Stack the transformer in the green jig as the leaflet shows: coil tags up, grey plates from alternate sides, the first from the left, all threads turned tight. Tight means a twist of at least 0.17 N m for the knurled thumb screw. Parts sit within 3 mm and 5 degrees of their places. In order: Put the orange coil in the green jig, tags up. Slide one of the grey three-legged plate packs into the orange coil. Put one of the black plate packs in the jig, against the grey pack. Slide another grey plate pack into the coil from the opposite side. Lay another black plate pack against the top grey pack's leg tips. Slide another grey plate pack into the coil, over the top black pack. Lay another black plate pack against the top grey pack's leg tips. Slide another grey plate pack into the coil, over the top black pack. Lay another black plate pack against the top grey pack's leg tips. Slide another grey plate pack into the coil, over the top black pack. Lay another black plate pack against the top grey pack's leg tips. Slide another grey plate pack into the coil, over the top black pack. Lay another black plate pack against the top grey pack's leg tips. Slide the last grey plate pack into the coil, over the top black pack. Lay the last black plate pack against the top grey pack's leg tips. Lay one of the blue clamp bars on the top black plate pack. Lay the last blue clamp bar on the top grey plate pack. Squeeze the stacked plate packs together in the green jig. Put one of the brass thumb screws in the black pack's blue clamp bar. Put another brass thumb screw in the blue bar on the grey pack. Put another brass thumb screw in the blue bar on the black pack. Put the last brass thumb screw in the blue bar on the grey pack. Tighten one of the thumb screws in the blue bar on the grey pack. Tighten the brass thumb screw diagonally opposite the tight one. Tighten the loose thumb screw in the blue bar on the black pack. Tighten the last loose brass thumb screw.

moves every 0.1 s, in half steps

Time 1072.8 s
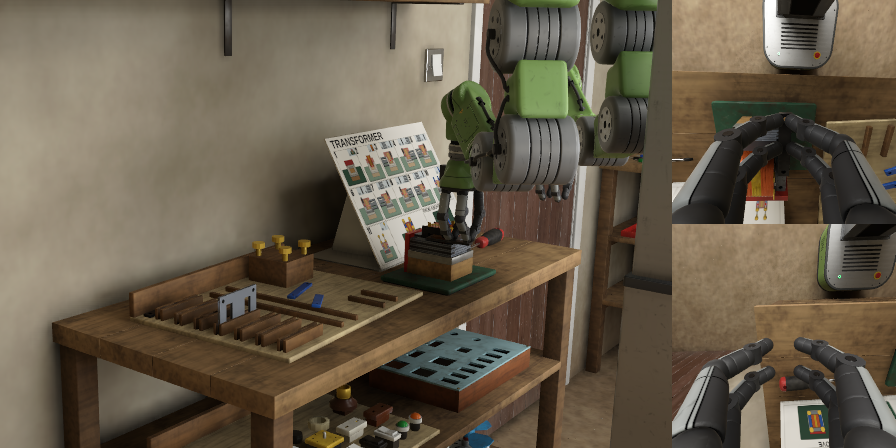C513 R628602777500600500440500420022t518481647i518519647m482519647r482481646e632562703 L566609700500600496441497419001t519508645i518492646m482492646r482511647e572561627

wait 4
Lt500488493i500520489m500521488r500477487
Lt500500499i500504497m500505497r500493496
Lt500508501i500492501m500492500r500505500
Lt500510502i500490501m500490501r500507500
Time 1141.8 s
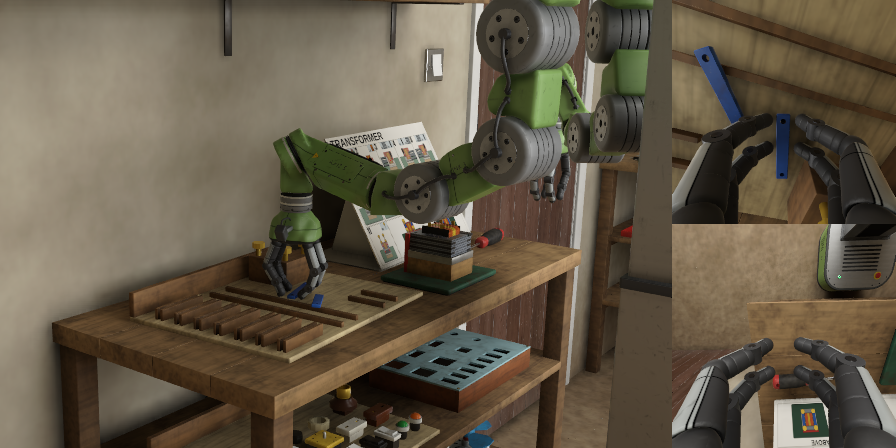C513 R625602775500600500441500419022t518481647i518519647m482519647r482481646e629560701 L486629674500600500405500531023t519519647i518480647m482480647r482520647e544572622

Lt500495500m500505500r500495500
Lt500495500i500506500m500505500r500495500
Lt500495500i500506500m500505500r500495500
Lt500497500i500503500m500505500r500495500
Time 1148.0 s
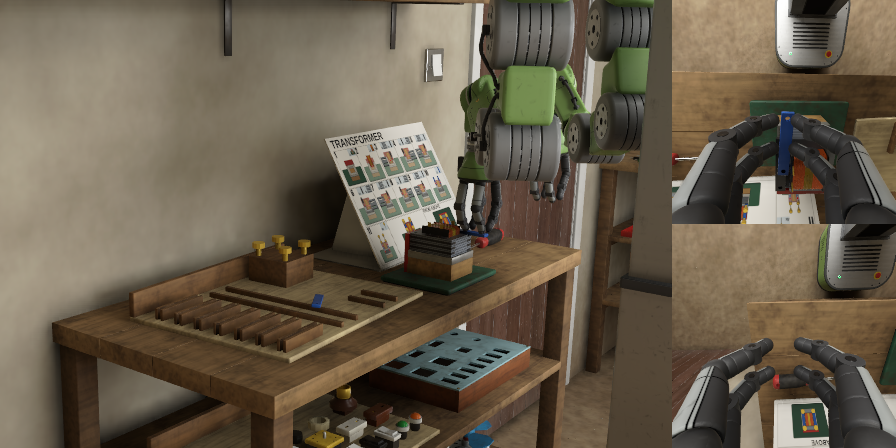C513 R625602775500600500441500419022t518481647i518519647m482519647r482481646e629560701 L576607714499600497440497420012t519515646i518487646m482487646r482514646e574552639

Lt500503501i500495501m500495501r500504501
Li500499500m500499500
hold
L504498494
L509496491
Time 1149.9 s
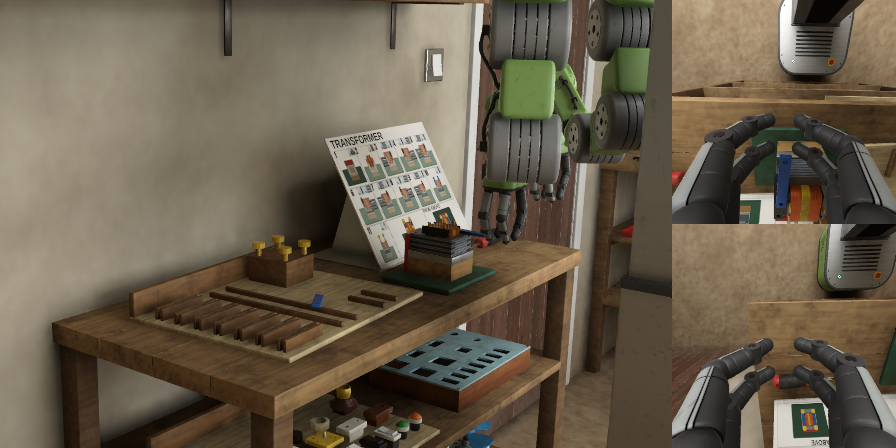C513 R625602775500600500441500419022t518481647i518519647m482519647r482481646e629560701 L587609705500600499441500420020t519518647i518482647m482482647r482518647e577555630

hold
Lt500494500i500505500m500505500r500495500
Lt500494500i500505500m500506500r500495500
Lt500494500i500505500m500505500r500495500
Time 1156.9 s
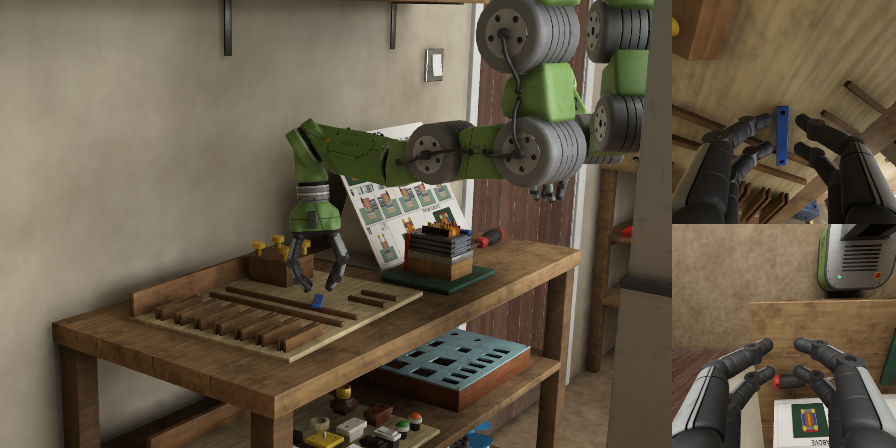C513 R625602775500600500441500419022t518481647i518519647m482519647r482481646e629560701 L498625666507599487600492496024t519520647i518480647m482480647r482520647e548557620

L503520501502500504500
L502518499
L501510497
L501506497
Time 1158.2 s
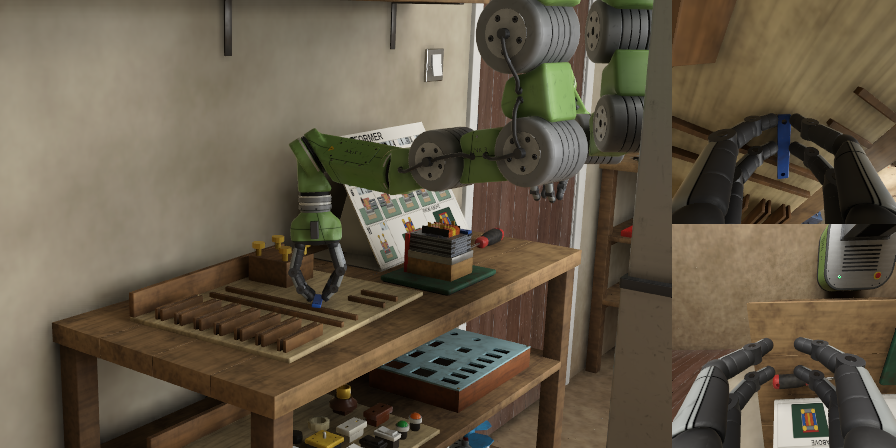C513 R625602775500600500441500419022t518481647i518519647m482519647r482481646e629560701 L498629666506599488600494496011t519513647i518486647m482486647r482513647e549559620

Lt500496498i500506498m500507497r500494497
Lt500493497i500509496m500510496r500491496
Lr500492496
hold
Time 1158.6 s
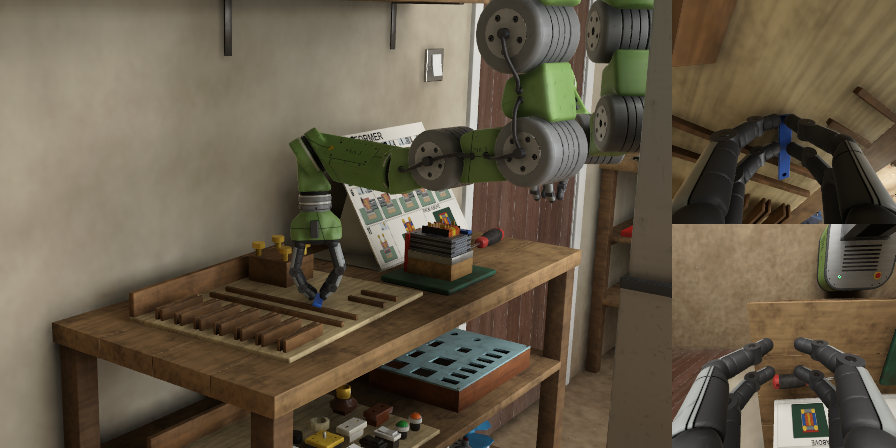C513 R625602775500600500441500419022t518481647i518519647m482519647r482481646e629560701 L498628666506599488600494496004t519508645i518489645m482489646r482511646e549559620

Lt500497499i500507498m500508497r500492497
Lt500496498i500508497m500509496r500491496
Lt500495498i500509497m500510496r500489496
Li500510496m500511496r500488495
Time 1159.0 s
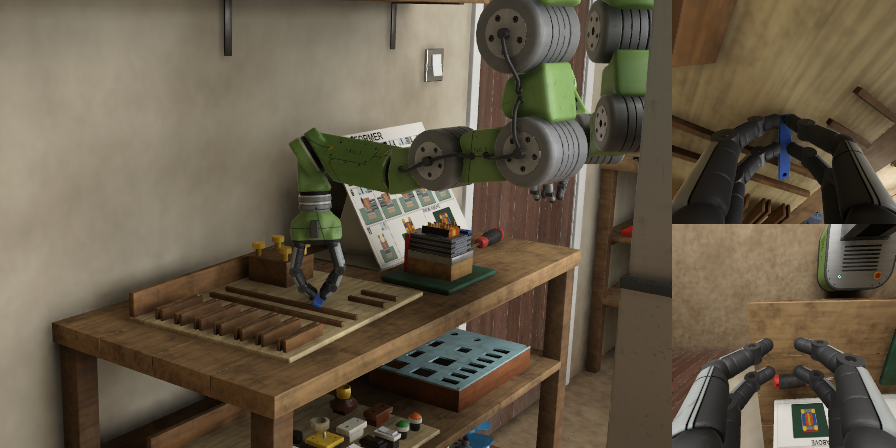C513 R625602775500600500441500419022t518481647i518519647m482519647r482481646e629560701 L498628666506599488600494496003t518508645i518489645m482490645r482511646e549559620

L503502496t500493497i500511495m500512495r500486494
Lt500492496i500512495m500513494r500485493
Lt500491496i500512495m500514494r500484492
Lt500490495i500513495m500514494r500482491
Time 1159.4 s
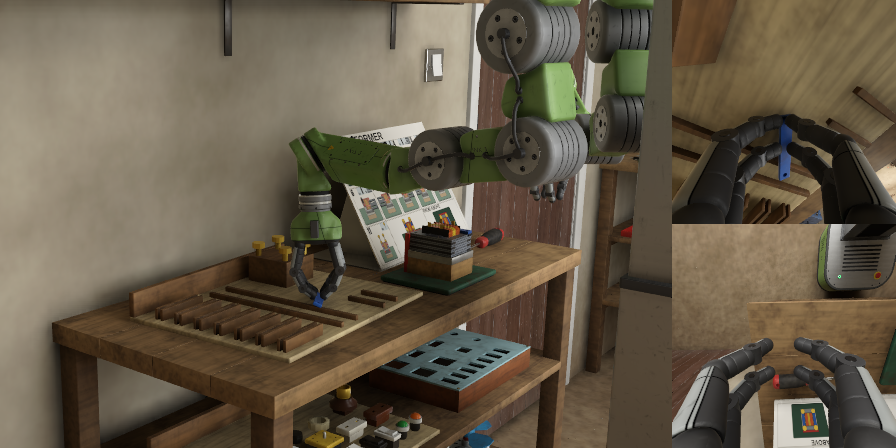C513 R625602775500600500441500419022t518481647i518519647m482519647r482481646e629560701 L498628666506599488600494496002t518509645i518491644m482491645r482511646e549559620

Lt500489494i500514494m500515493r500481490
Lt500488494i500515494m500516493r500479490
Lt500487494i500516493m500517493r500478489
Lt500486493i500517492m500518492r500477488
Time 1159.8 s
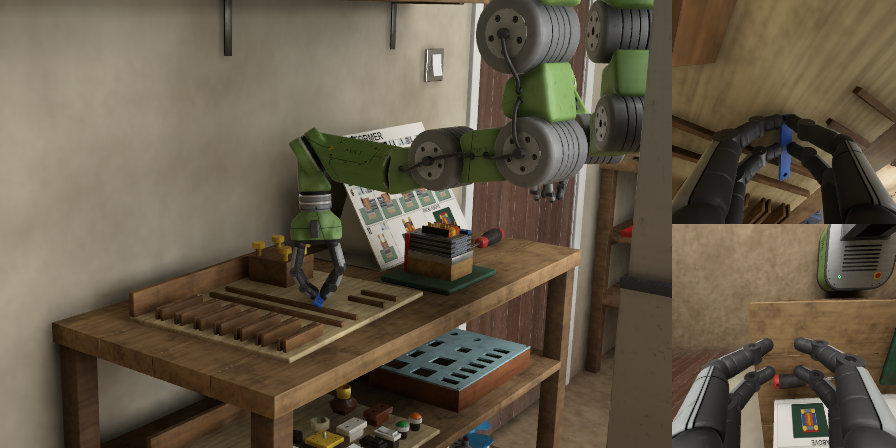C513 R625602775500600500441500419022t518481647i518519647m482519647r482481646e629560701 L498628666506599488600494496002t518509646i518492644m482491645r482511646e549559620

Lt500485492i500517492m500518491r500475486
Lt500484491i500518491m500519490r500474485
Lt500483491i500519491m500520490r500473484
Lt500482490m500520490r500472483
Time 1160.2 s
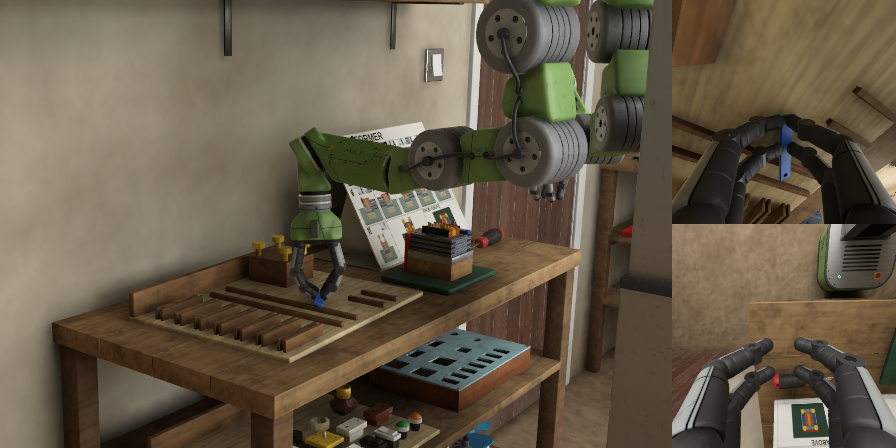C513 R625602775500600500441500419022t518481647i518519647m482519647r482481646e629560701 L498628666506599488600494496001t518509645i518492644m482492644r482511646e549559620

Lt500481489i500520490m500521490r500470482
hold
L501500497t500480488i500522489m500523489r500468480
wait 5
L501498497i500521490m500522489
L501496497
hold
hold
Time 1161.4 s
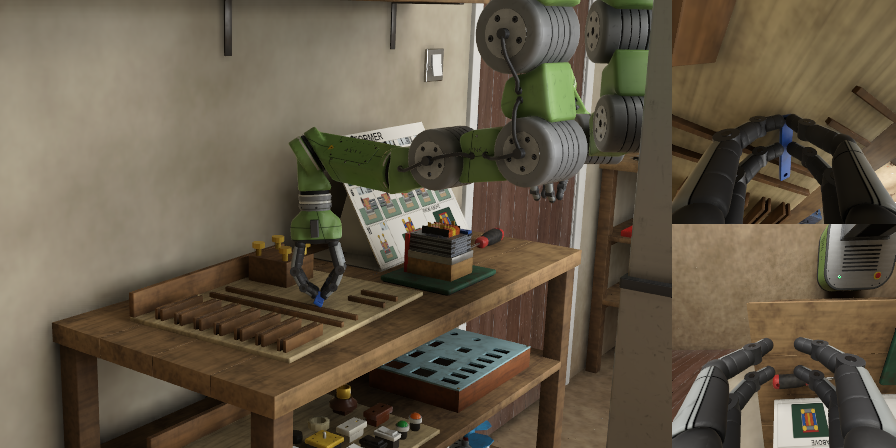C513 R625602775500600500441500419022t518481647i518519647m482519647r482481646e629560701 L498628666506599488600494496000t519509646i518493643m482492644r482511646e549558620

hold
Li500520490m500521490r500468479
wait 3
L501496497
Lt500479487i500520491
hold
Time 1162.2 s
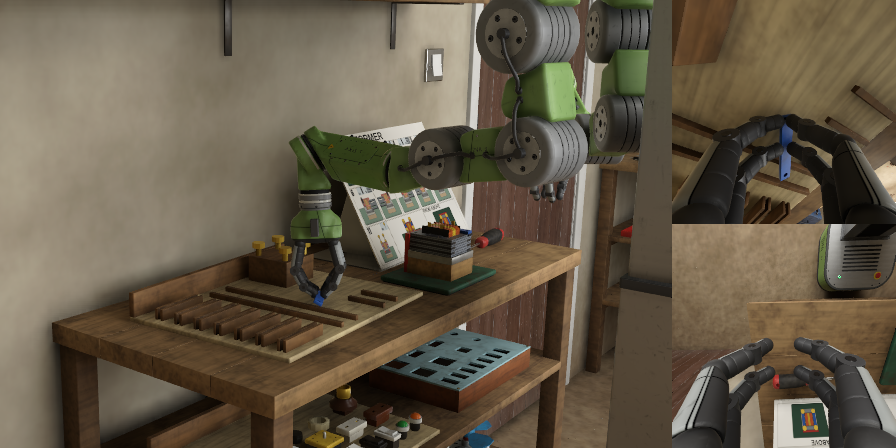C513 R625602775500600500441500419022t518481647i518519647m482519647r482481646e629560701 L498628666506599488600494496001t519509646i518492644m482492644r482511646e549558620

hold
Lt500489494i500510496m500511496r500482491
Lt500501500i500501500m500501500r500501500
Li500499500m500499500
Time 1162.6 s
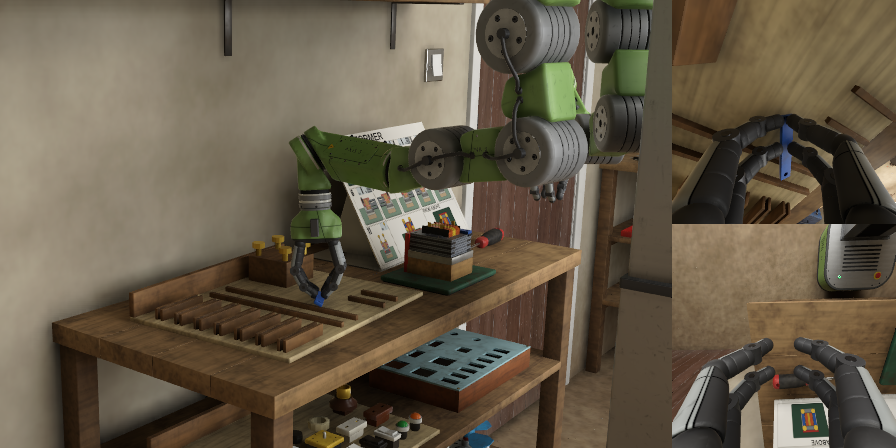C513 R625602775500600500441500419022t518481647i518519647m482519647r482481646e629560701 L498628666506599488600494496003t519511646i518492644m482492645r482513647e549558620

Lt500501500i500498500m500499500r500501500
Lt500502500i500497500m500498500r500501500
Lt500508500i500491501m500491501r500507500
Lt500508501i500491502m500491502
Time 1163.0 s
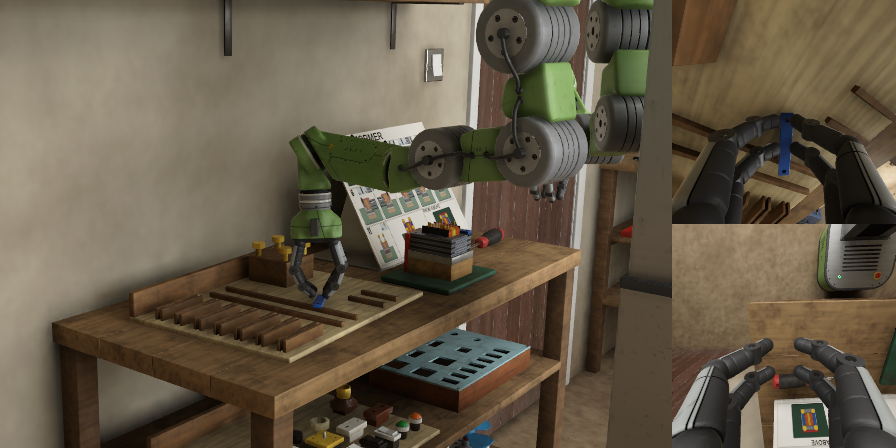C513 R625602775500600500441500419022t518481647i518519647m482519647r482481646e629560701 L498628666506599488600494496013t518515646i518486645m482487645r482516647e549558620

Lt500506501i500493502m500492502
Li500496502
hold
L502496499t500501500i500498500m500498500
L502494499i500499500
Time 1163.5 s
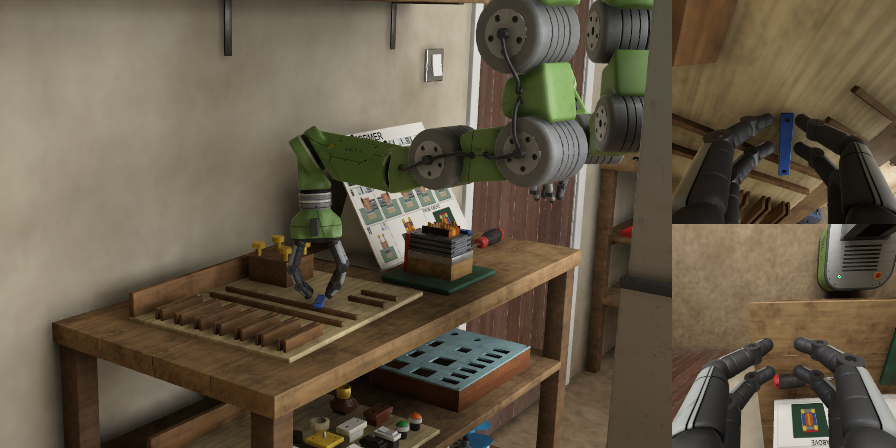C513 R625602775500600500441500419022t518481647i518519647m482519647r482481646e629560701 L498627666506599488600494496023t518519647i518481647m482481647r482520647e549558620

L501488497m500499500
L501480497
L500476496
L500476496
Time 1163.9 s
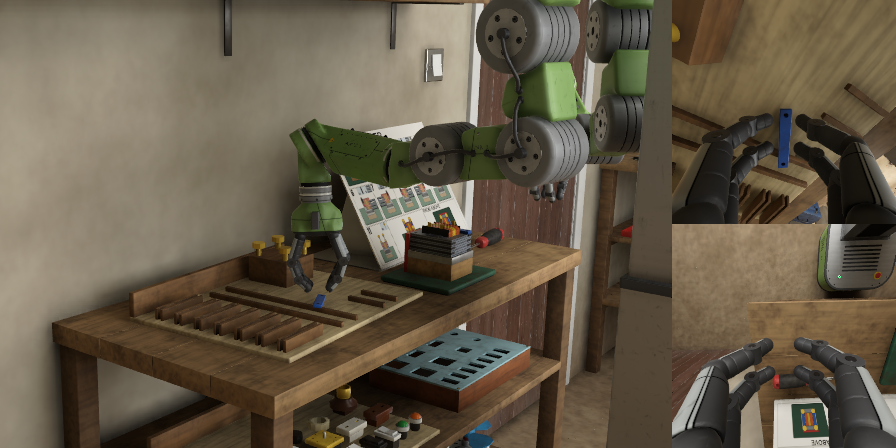C513 R625602775500600500441500419022t518481647i518519647m482519647r482481646e629560701 L498624666506599488600494496024t518520647i518480647m482480647r482520647e549556619

L501478497
L501484497
L501490497
L501496497
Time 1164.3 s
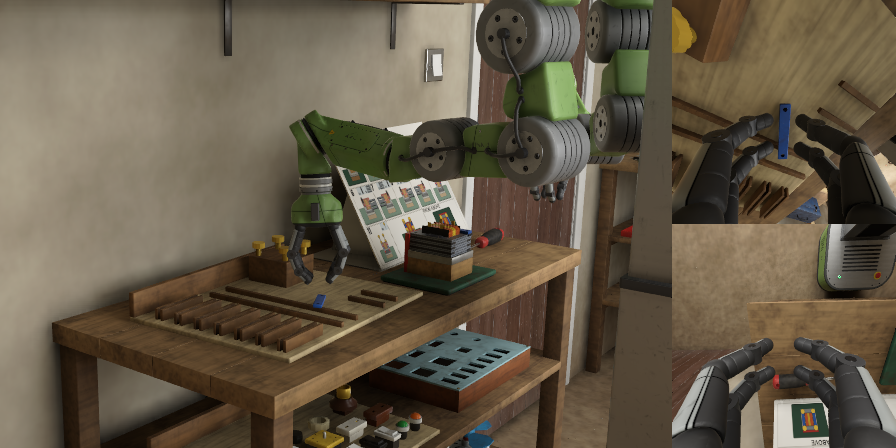C513 R625602775500600500441500419022t518481647i518519647m482519647r482481646e629560701 L498620666506599488600494496024t518520647i518480647m482480647r482520647e549555619

hold
hold
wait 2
L501496497500508500500
L501494497501520497500
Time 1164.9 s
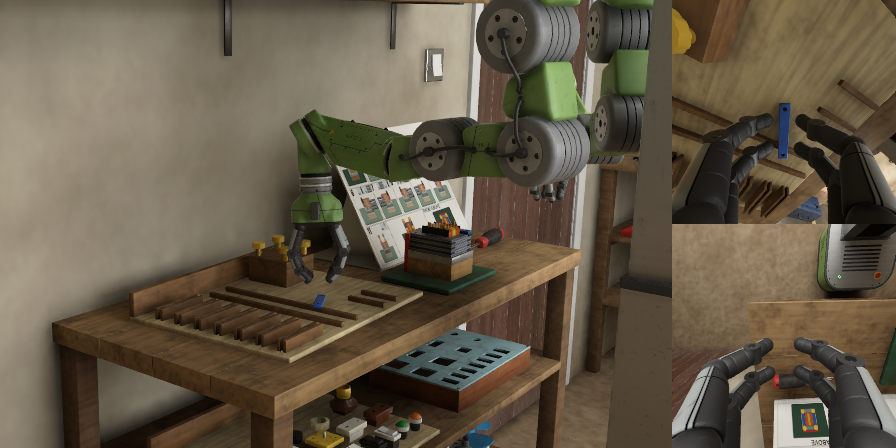C513 R625602775500600500441500419022t518481647i518519647m482519647r482481646e629560701 L498620666506599488600494494024t518520647i518480647m482480647r482520647e549555619

L501490497502534495500
L501486497502548495500
L500484496504562494500
L501484493504570491500
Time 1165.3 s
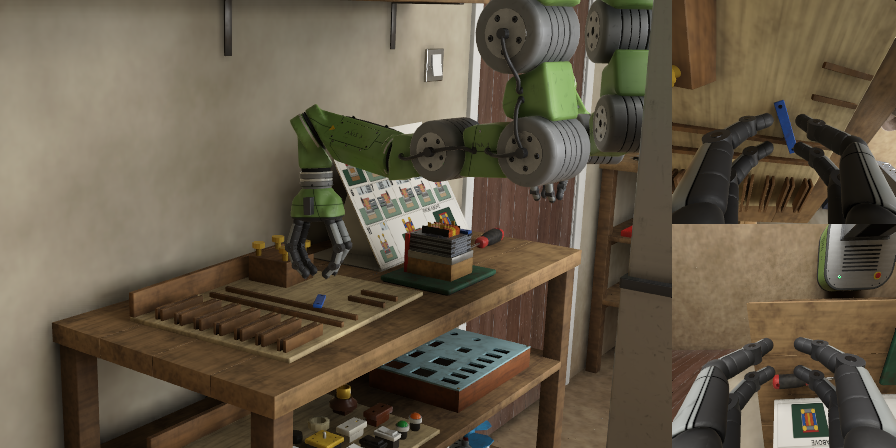C513 R625602775500600500441500419022t518481647i518519647m482519647r482481646e629560701 L498617666505599487591490459024t518520647i518480647m482480647r482520647e549555619

L502484490503572489500
Re500498500 L501484488502574490500e501512497
Re500496500 L500484487503574492500e503516496
L501488484504574491500
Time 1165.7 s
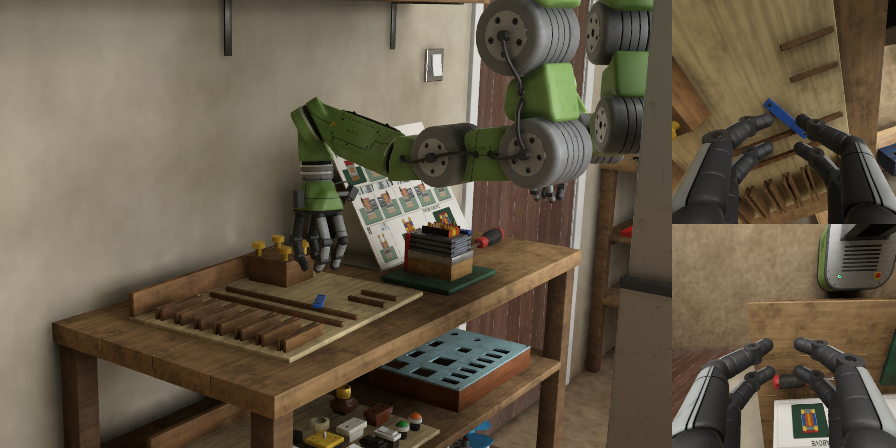C513 R625602775500600500441500419022t518481647i518519647m482519647r482481646e629560701 L498614664505599487554486417024t518520647i518480647m482480647r482520647e550557618

L501488484503574489500
L502492481502574490500
L499494480503574492500
L499496480503572492500
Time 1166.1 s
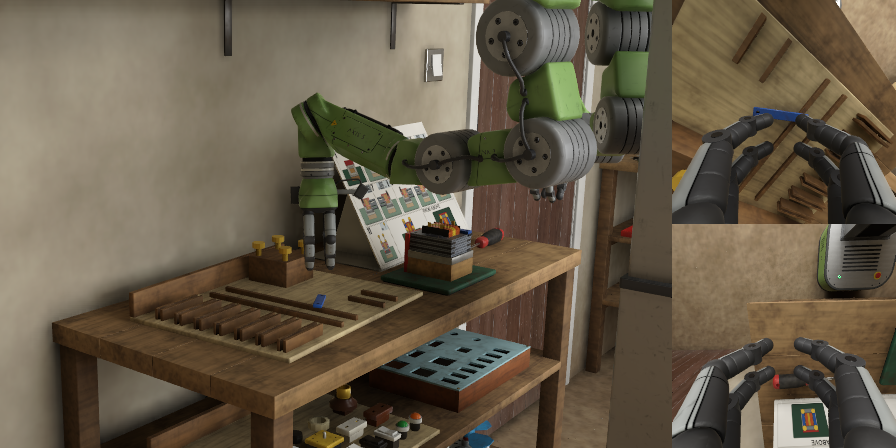C513 R625602775500600500441500419022t518481647i518519647m482519647r482481646e629560701 L498612660504599487499487401024t518520647i518480647m482480647r482520647e551560616

L502498481503574489500
L502502479503574489500
L502504481503574492500
L500508482503574492500
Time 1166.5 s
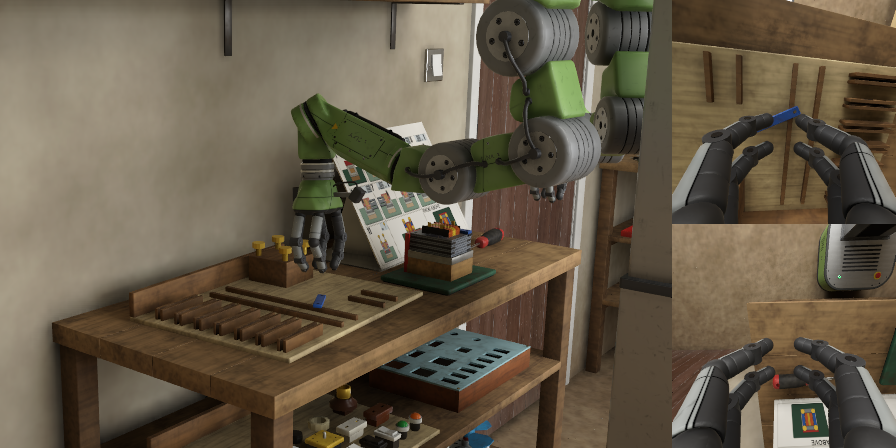C513 R625602775500600500441500419022t518481647i518519647m482519647r482481646e629560701 L498613656504599487445491417024t518520647i518480647m482480647r482520647e553563614

L501510484503574492500e505508493
L502512486504574491500
L502514490504574491500
L501516493503572492500
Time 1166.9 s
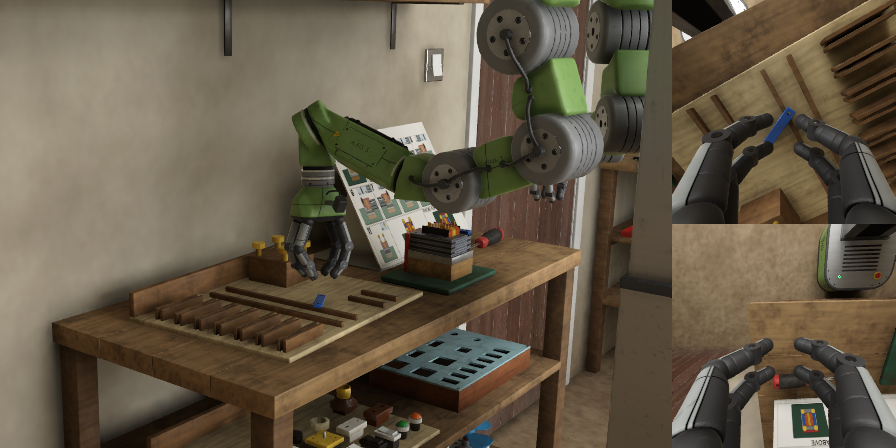C513 R625602775500600500441500419022t518481647i518519647m482519647r482481646e629560701 L498615654503599488409498460024t518520647i518480647m482480647r482520647e554567612

L499514494503566492500
L500512496503556492500
L501508497502540495500
L501504497502524499500
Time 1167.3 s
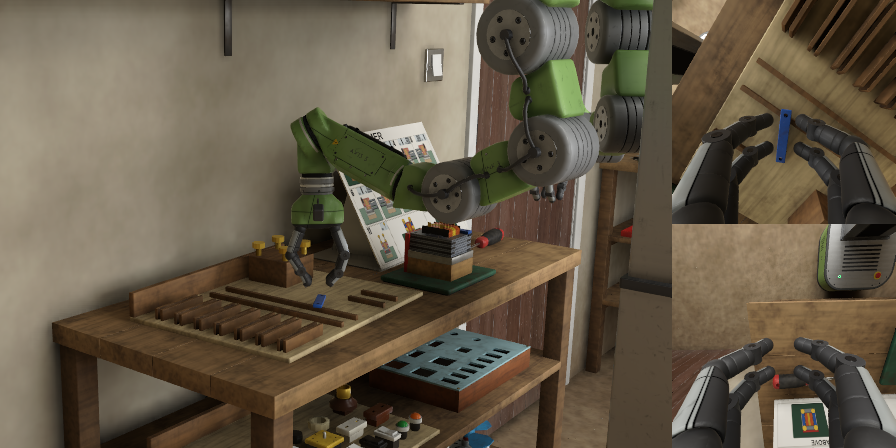C513 R625602775500600500441500419022t518481647i518519647m482519647r482481646e629560701 L498618653504599488400504501024t518520647i518480647m482480647r482520647e554570612

L503502496500512500500
hold
hold
L499500498
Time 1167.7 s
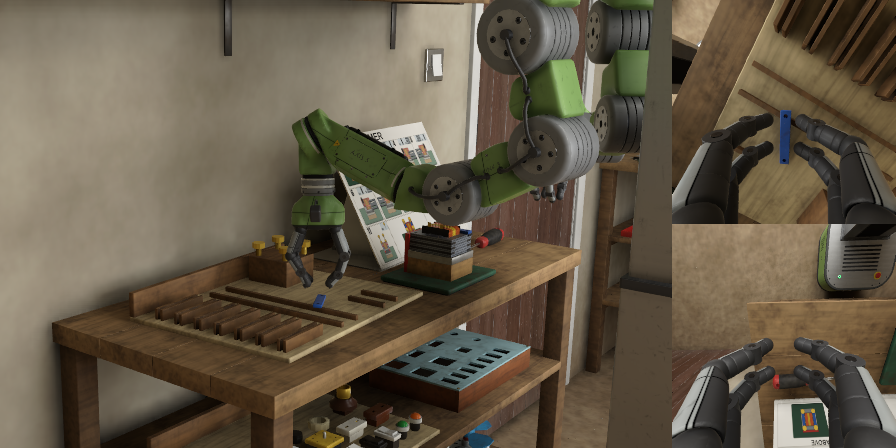C513 R625602775500600500441500419022t518481647i518519647m482519647r482481646e629560701 L498619653503599488400504506024t518520647i518480647m482480647r482520647e554571612

hold
hold
hold
L501496497501492502500
L501494497501480502500
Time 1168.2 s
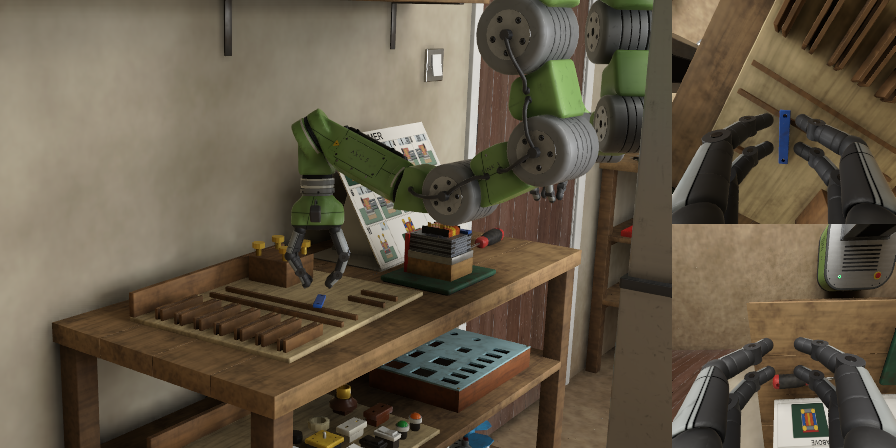C513 R625602775500600500441500419022t518481647i518519647m482519647r482481646e629560701 L498618653503599488400503504024t518520647i518480647m482480647r482520647e554570612

L502490499502464504500
L502486499501452506500
L501484502502440508500
L502484504502430508500
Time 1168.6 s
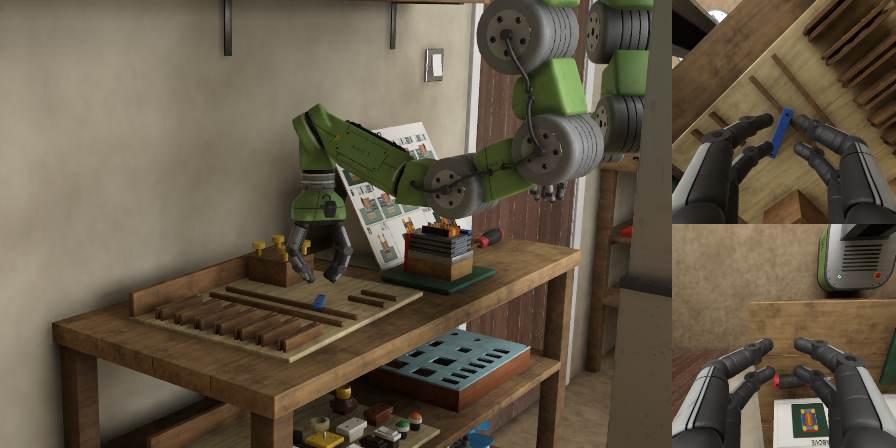C513 R625602775500600500441500419022t518481647i518519647m482519647r482481646e629560701 L498616654503599490405499469024t518520647i518480647m482480647r482520647e555567611

L502484504500426509500
L502484508500428509500
L501488511502428508500
L502492513502426508500e498488505
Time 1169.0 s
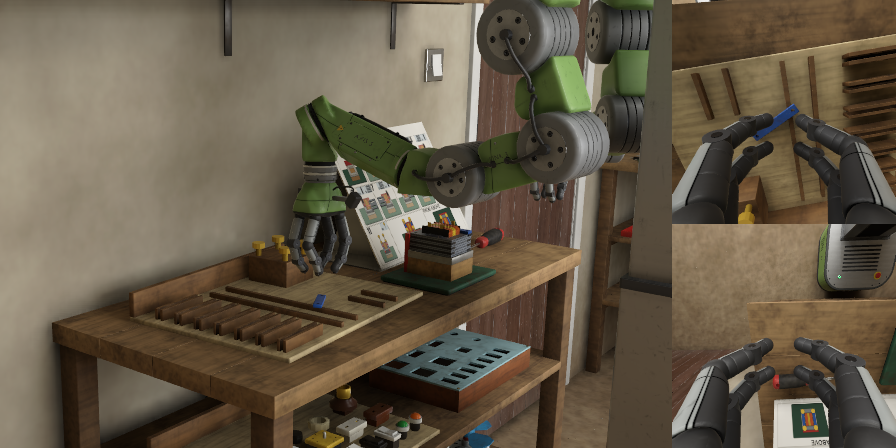C513 R625602775500600500441500419022t518481647i518519647m482519647r482481646e629560701 L498613656501600492437494423024t518520647i518480647m482480647r482520647e555563611

L501494515502426508500e498492505
L501496515502426508500e499492507
Re499506503 L501498515500426509500
L503502514500428509500
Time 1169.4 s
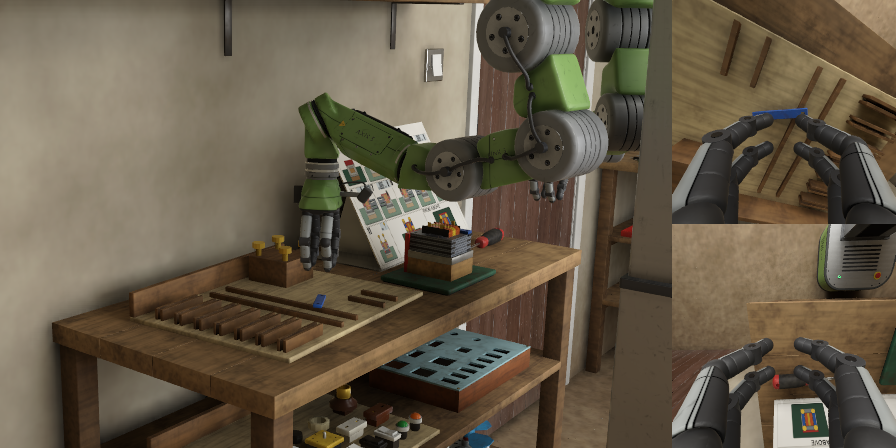C513 R625602775500600500441500419022t518481647i518519647m482519647r482481646e629560701 L498612660499600492489492401024t518520647i518480647m482480647r482520647e555561613

L504504516503428510500
L503506514503426510500
L502508513502426508500
L501510511502426508500e497504508
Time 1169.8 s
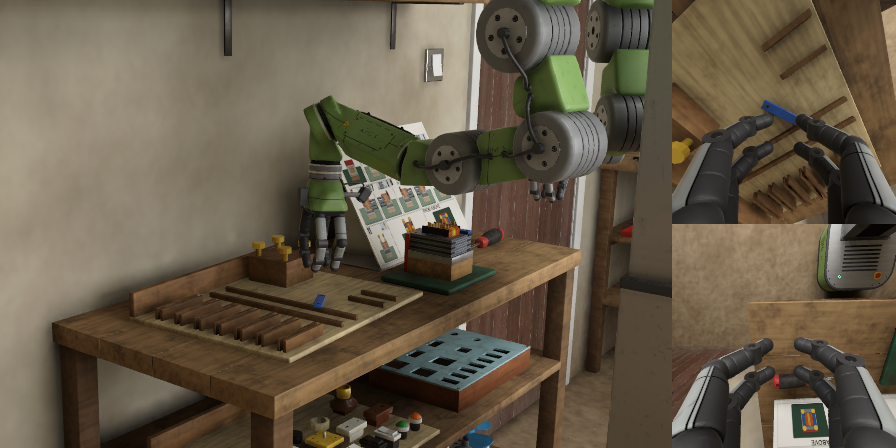C513 R625602775500600500441500419022t518481647i518519647m482519647r482481646e629560701 L498614663497600492544494411024t518520647i518480647m482480647r482520647e555559614

L500512509500426509500e497508508
L502514508501426511500
L501514506503428510500
L501516502502428508500
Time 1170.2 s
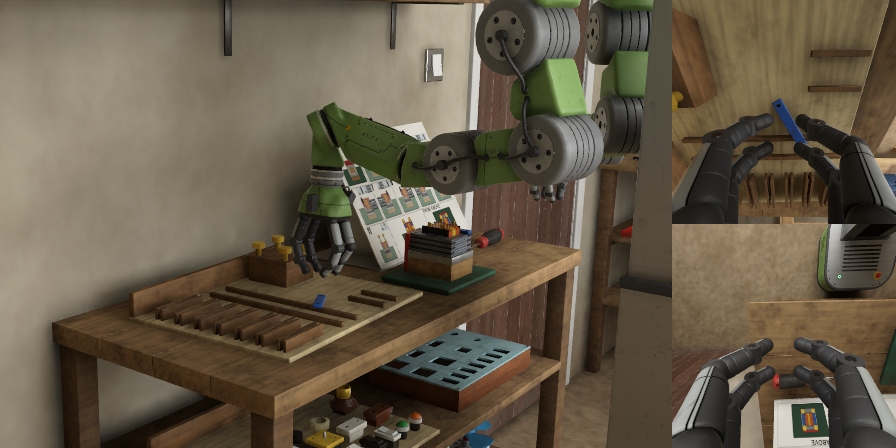C513 R625602775500600500441500419022t518481647i518519647m482519647r482481646e629561701 L498617665495599490582498443024t518520647i518480647m482480647r482520647e554559616

L501514502502436508500
L502512499502446508500
L502508499501460506500
L501506497499476503500
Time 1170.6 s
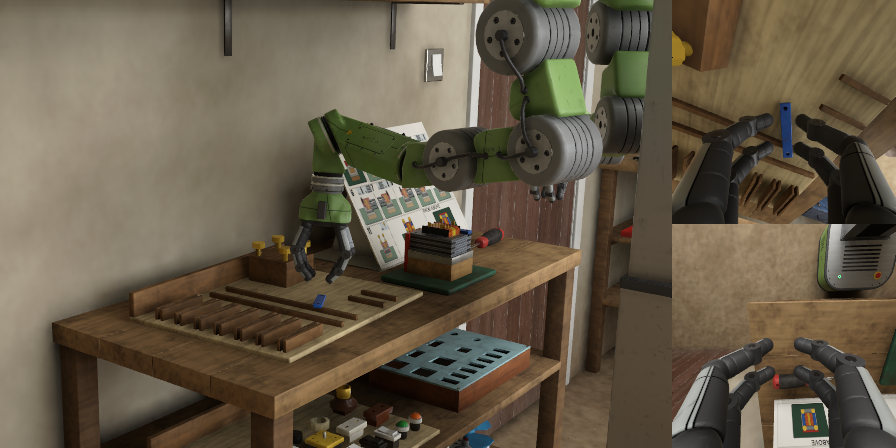C513 R625602775500600500441500419022t518481647i518519647m482519647r482481646e629561701 L499620666494599488599504488024t518520647i518480647m482480647r482520647e554558616

L499502498501488502500
hold
hold
hold
hold
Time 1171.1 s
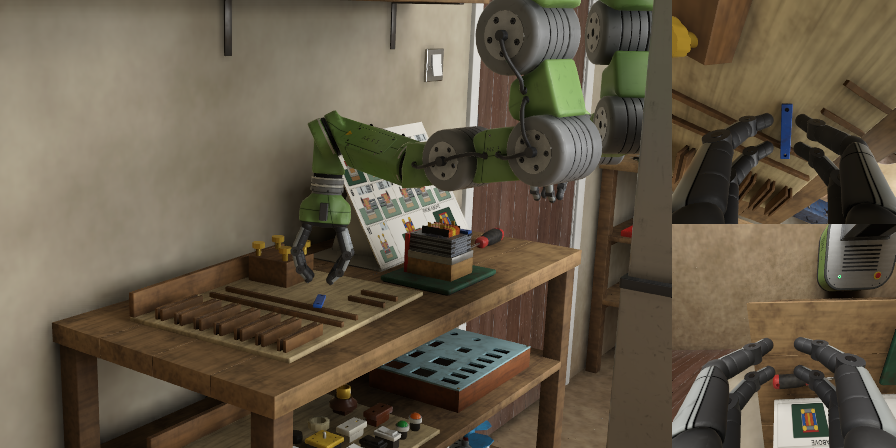C513 R625602775500600500441500419022t518481647i518519647m482519647r482481646e629561701 L498620666494599488600505493024t518520647i518480647m482480647r482520647e554558616

L503502496
L503508496
L503514496503500501500
L503518496
